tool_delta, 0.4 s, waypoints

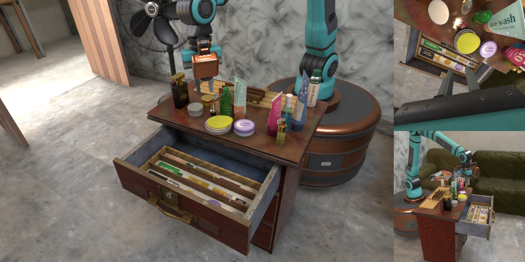R -6 360 707, 3 99 -12, 99 -2 13, 28. Camera 1152, -5 59 80, 100 8 0

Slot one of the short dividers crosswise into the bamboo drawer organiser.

R539536481506505563506
